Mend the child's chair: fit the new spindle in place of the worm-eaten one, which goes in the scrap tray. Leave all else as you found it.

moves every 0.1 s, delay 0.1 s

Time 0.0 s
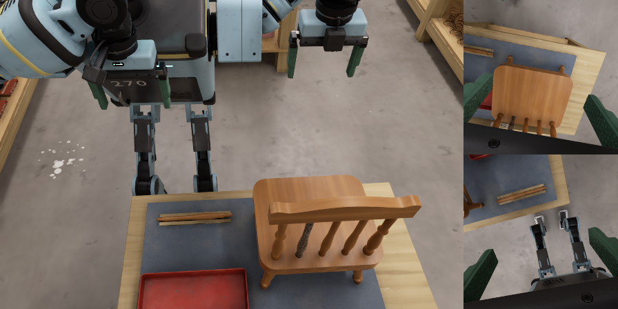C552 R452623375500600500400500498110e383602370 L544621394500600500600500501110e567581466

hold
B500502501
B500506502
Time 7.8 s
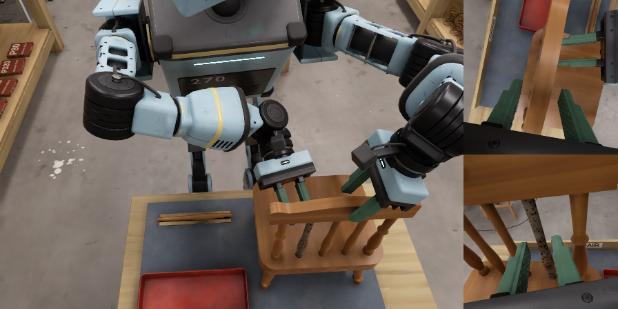C552 R533659329528535410404501471027e447612363 L547636326465594499495499600044e597615390

R503504489 L494515500
R503503491 L495512500
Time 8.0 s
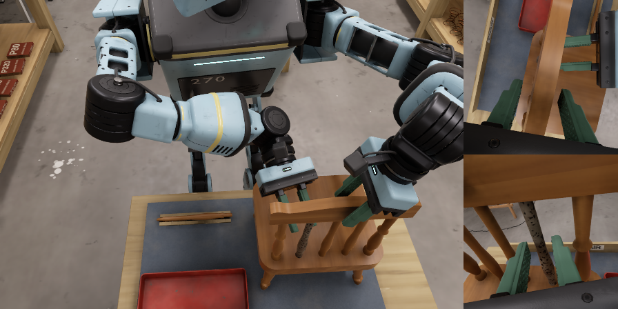C552 R534660326528535410404501471027e447613363 L546640326465594499495500600044e598618390

R502502495 L498508500
R501501498
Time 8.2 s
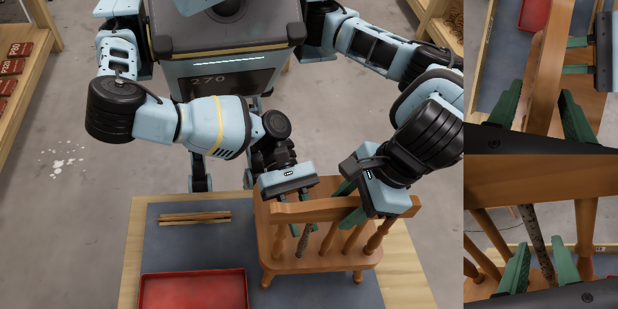C552 R534661325528535410404501471027e447614363 L545642326465594499495500600044e598619389

L500500500
hold
R500500500500501499473 L499500500500500500460
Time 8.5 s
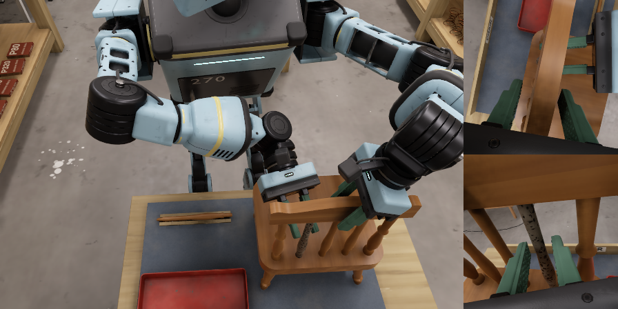C552 R534661325528535410404501471027e448614363 L545642326465594499495500600044e598620389

L500500500500500500460
R500500501500500500500 L500500500500500500461
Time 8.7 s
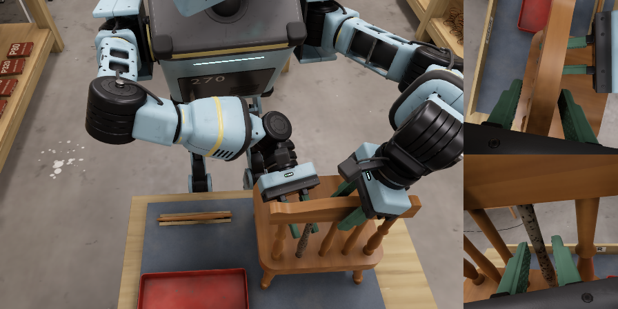C552 R534661325527535410404502471018e448614363 L545642326465594499495500600032e598620389

hold
hold
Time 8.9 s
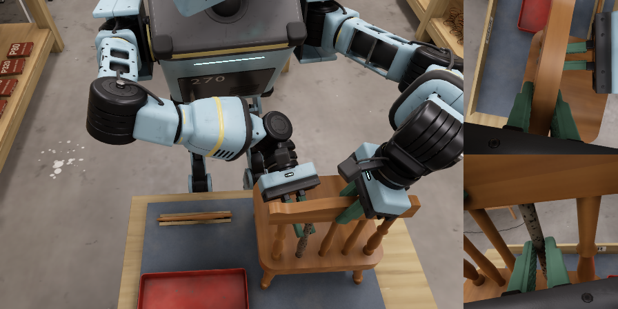C552 R534661325527535410404502471012e448614363 L545642326465594499495500600020e598620389

hold
L500499500
L500496500
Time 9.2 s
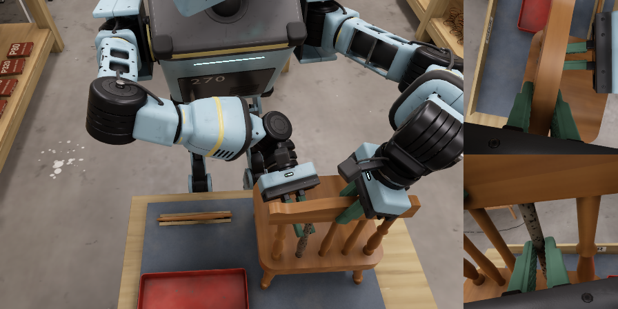C552 R534661325528534410404502471012e448614363 L545642326465594499495500600020e598620389

R500499500 L500491500
R500498500 L500485500
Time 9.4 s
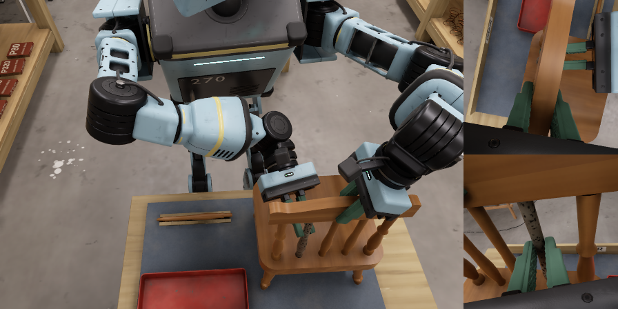C552 R534661325528535410404502471012e448614363 L545640325465594499495500600020e598619389

R500496500 L500480500
R500493500 L500474500
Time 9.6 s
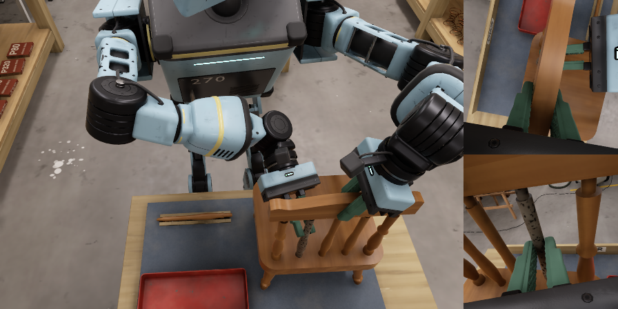C552 R534660325527535410404501471012e448614363 L545636325465594499495500600020e596617389

R500489500 L500471500
R500485500 L500471500
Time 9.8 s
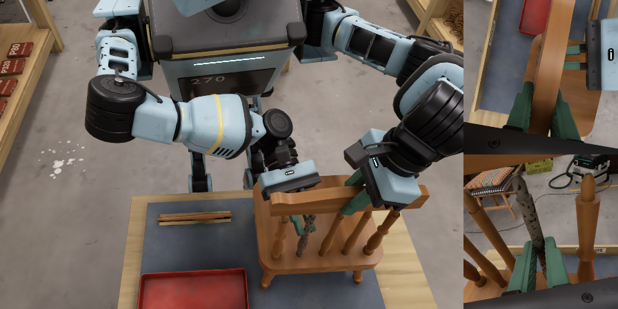C552 R534659325527535410404502471012e448613363 L545632325465594499495500600020e595615389

R500484500 L500476500e490482501
R500486500 L500484500
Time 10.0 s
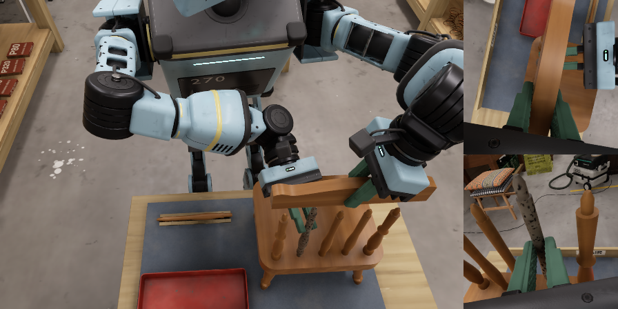C552 R534654325528535410404501471012e447611364 L545625325465594499496500600020e592610389

R499491500 L500490500
R500495500
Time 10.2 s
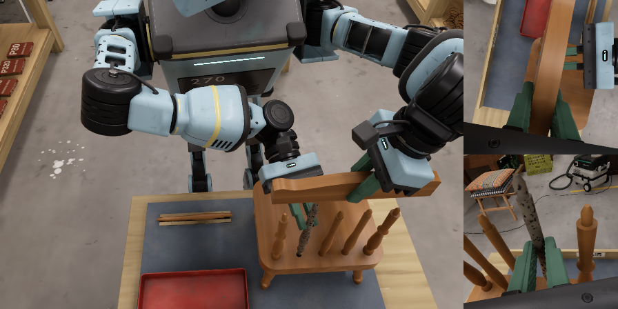C552 R534652325528535410404501471012e446609364 L545623326465594499495500600020e591608389

R500498500 L500498500
hold
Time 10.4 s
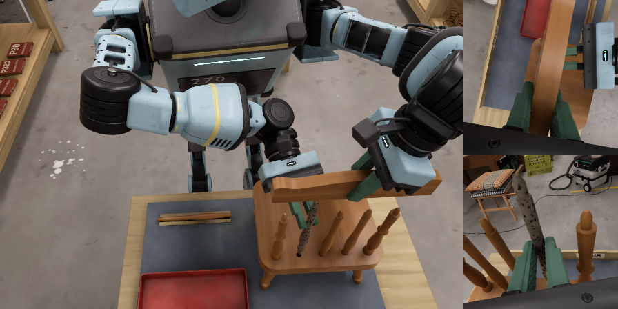C552 R534652325528535410404501471012e446609364 L545622325465594499495500600020e591608389

hold
R497499508503502498500
R493499518506505496500
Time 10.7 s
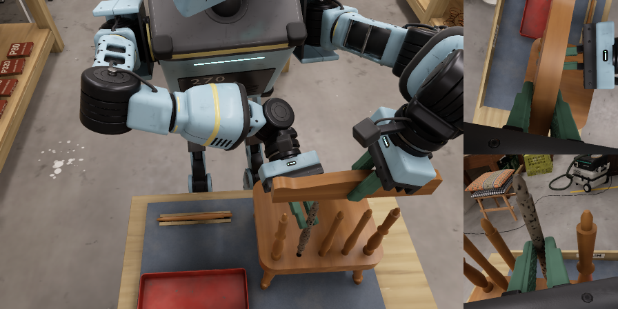C552 R534652325528535410404501471012e446609364 L545622326465594499495500600020e591608389

R484499526508508493500
R476500528510510492500
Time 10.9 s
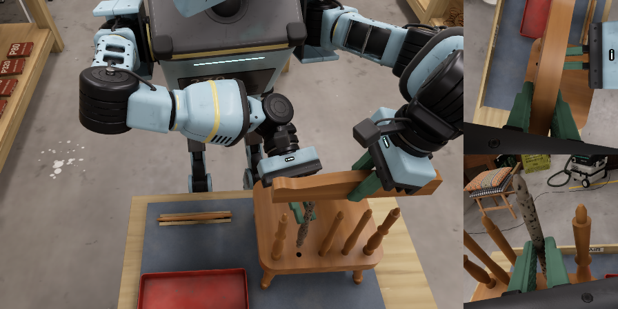C552 R532651330525539411403507476012e445609364 L545622325465594499495500600020e591608389

R473501520512511491500 L499500500
R474503510512512491500
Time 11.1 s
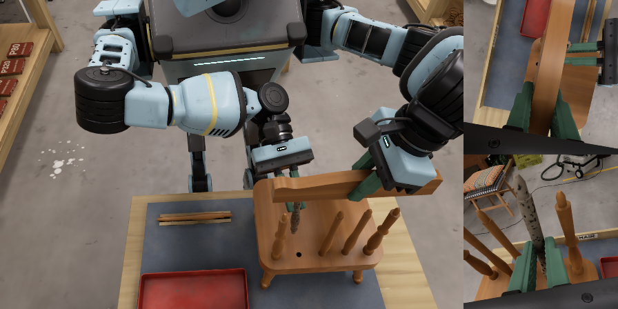C552 R528651334522542412403513482012e443609364 L545622326465594499495500600020e591608389

R469505503512512491500
R463505501512512491500
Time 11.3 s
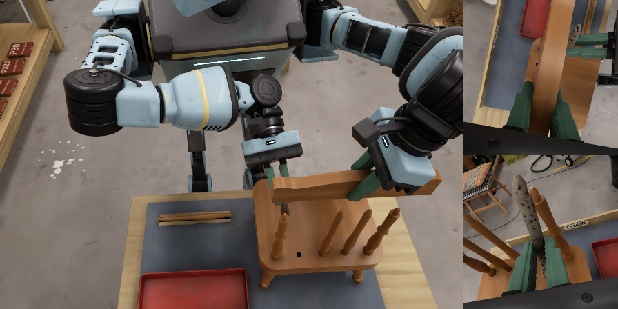C552 R522652337518549415403521491012e440610363 L545622326465594499495500600020e591608389

R459505500512511491500
R459506500512511491500
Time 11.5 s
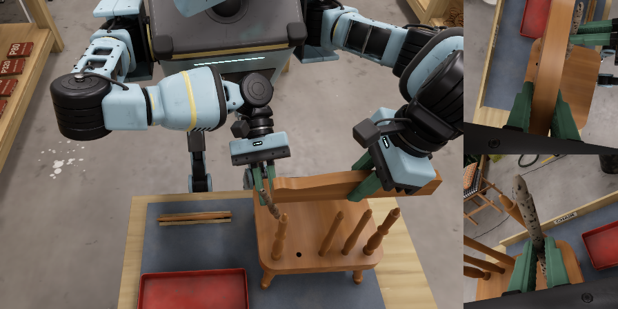C552 R512653337513557419404529505012e429612362 L545622325465594499495500600020e591608389

R459506500512511491500
R461507500512512491500
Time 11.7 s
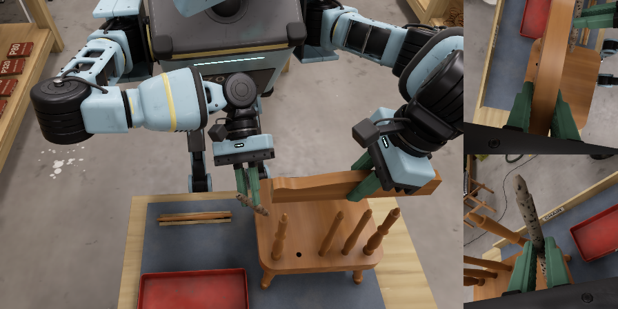C552 R505654337512561422407534512012e424613362 L545622325465594499495500600020e591608389

R463508498512512491500
R466511497512511491500
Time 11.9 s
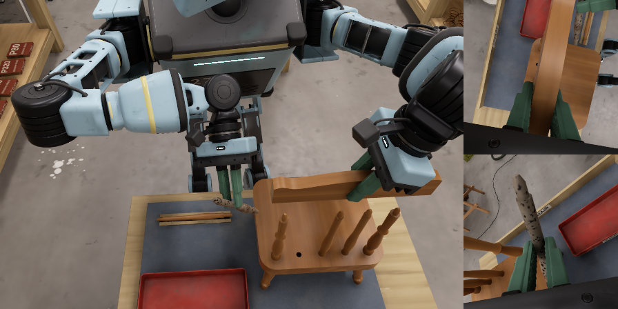C552 R495656337509569428412539526012e412617363 L545622325465594499495500600020e591608389

R469513496512511491500
R472516495512511491500e471512508
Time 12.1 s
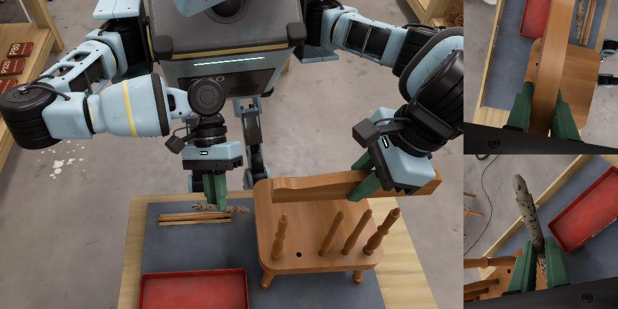C552 R488658336509574434417542537012e405620365 L545622325465594499495500600020e591608389

R475517493512511491500
R478520492512511491500
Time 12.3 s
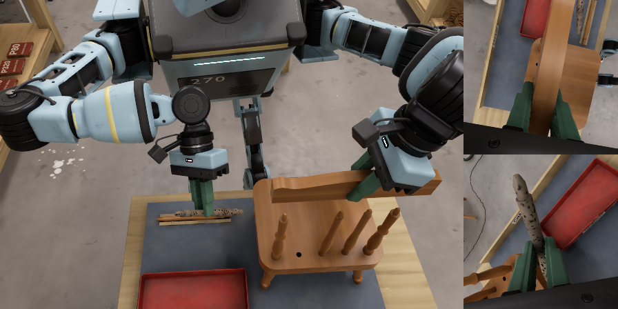C552 R483661335509578438422544545012e402621365 L545622325465594499495500600020e591608389

R480524490512511491500
R483525489511511491500
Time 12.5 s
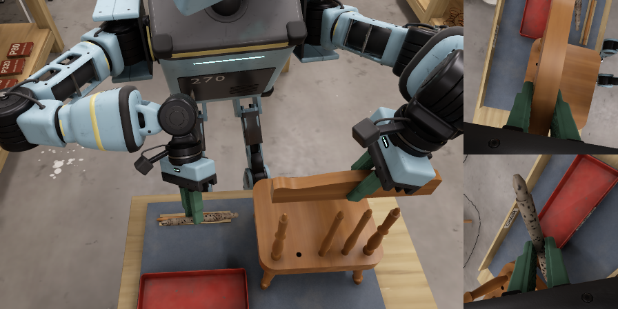C552 R477666333509584447431544557012e394626368 L545622325465594499495500600020e591608389

R487527487511511491500
R490530486511511491500
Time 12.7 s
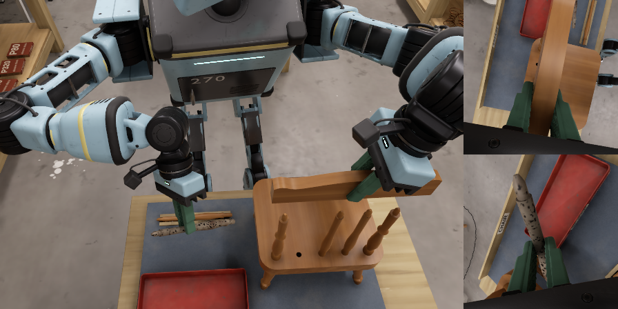C552 R475671331511587451437544564012e393628369 L545622325465594499495500600020e591608389

R492533484511511491500
R494534484512511491500
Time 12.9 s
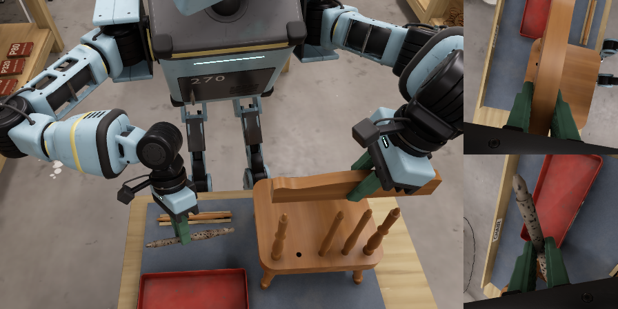C552 R472679327513590460448541575012e390635370 L545622326465594499495500600020e591608389

R495534483512511491500
R496535483511511491500e501516500
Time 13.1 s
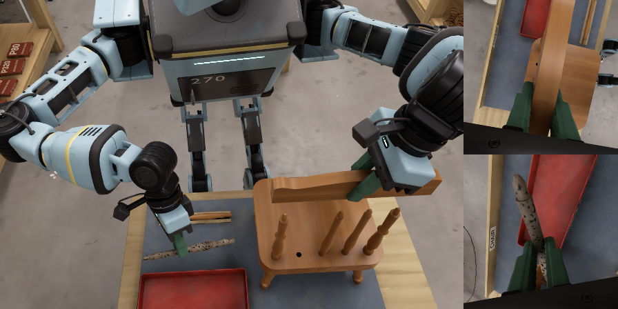C552 R471684325516592465454538580012e390637370 L545622325465594499495500600020e591608389

R497535483511511491500
R497535483511511491500
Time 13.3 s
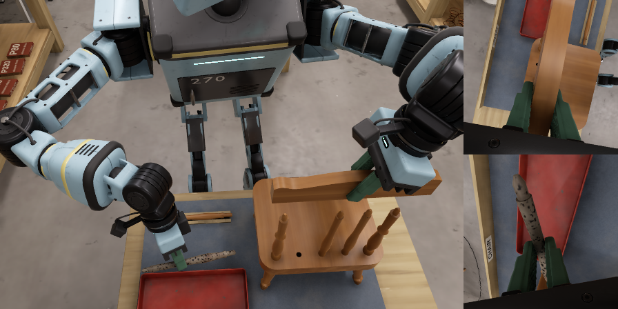C552 R470692321519594472464533587012e390641370 L545622325465594499495500600020e591608389

R498532485511511491500
R498532489510510491500
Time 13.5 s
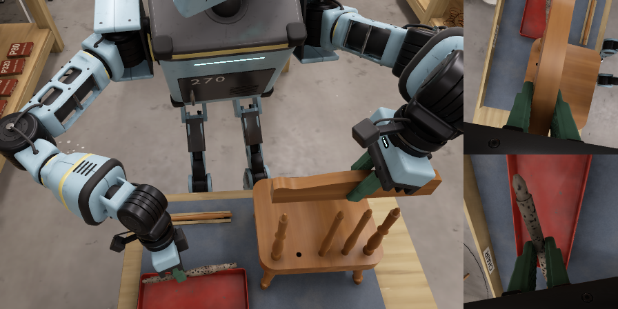C552 R470701316525595480476526593012e392647370 L545622325465594499495500600020e591608389

R500535494510510491500
R501538498510510491500
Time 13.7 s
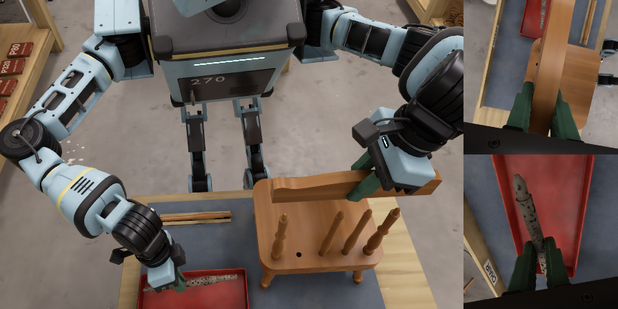C552 R469706315528595484482521596012e392649370 L545622325465594499495500600020e591608389

R501533499508508494500
R500525500504505497500
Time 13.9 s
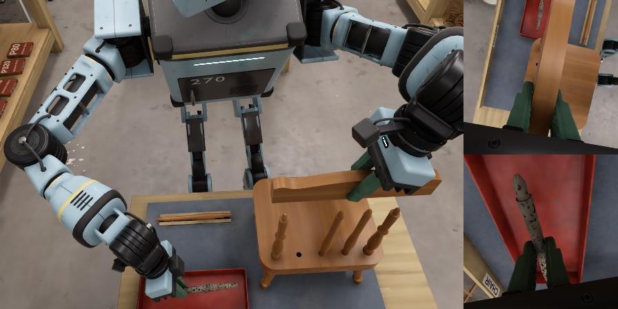C552 R470715314534594489491515598012e394654370 L545622325465594499495500600020e591608389

R500519501501502498500
R500518501
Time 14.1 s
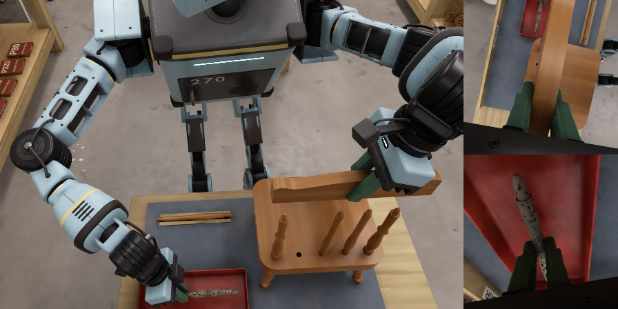C552 R470720314536593492495511599012e395657371 L545622325465594499495500600020e591608389

R500511500
hold
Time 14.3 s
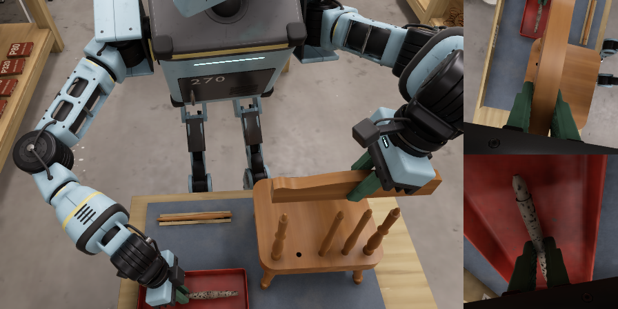C552 R470724314537593491496511599012e395659371 L545622326465594499495500600020e591608389

hold
hold
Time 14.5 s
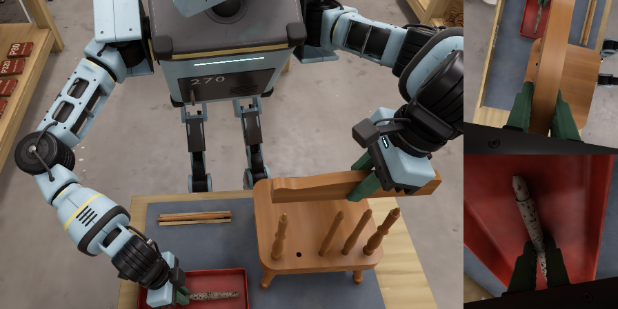C552 R470725314537593491496511599012e395659371 L545622325465594499495500600020e591608389

R499500500501500500515
hold
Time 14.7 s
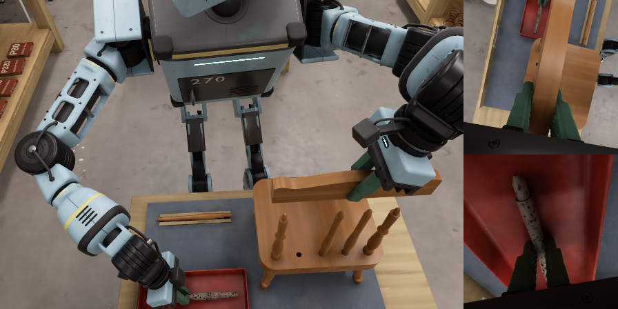C552 R470725314537593492496511599013e395659371 L545622326465594499495500600020e591608389

hold
hold
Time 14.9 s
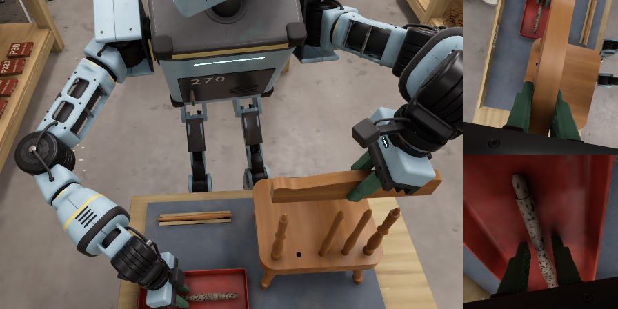C552 R470725314537593492496510599027e395659371 L545622325465594499495500600020e591608389

R501494500
R501483500
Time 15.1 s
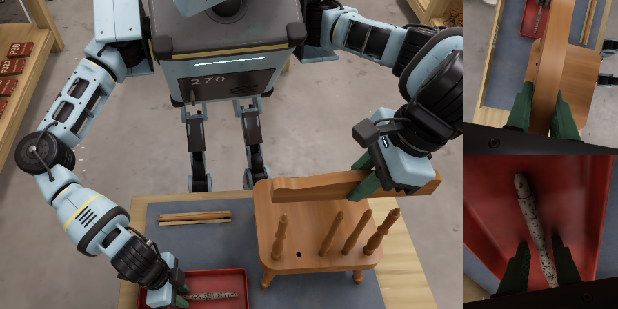C552 R470724314537593492496510599027e395659371 L545622325465594499495500600020e591608389

R500471505
R499462513e486479502
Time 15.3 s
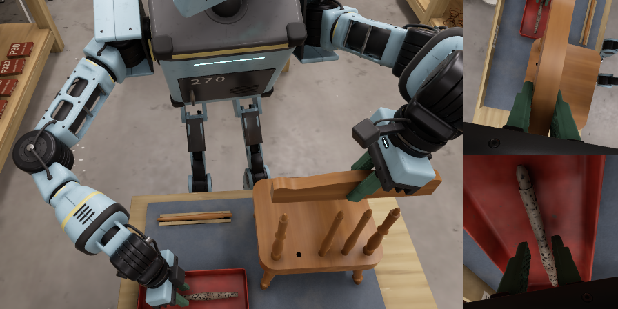C552 R470718315537593492496510599027e394656371 L545622325465594499495500600020e591608389

R499466527501500500500
R498479541503500500500
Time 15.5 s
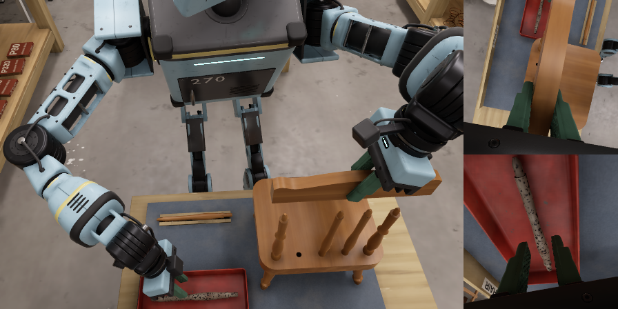C552 R470712318537593492496511599027e392654371 L545622325465594499495500600020e591608389

R498493551504500500500
R498500553504500500500
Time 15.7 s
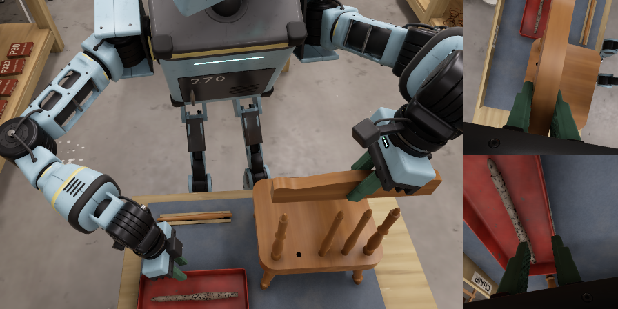C552 R469708328536593494496509600027e387651374 L545622326465594499495500600020e591608389

R498503554504499499500
R498505554505499499500
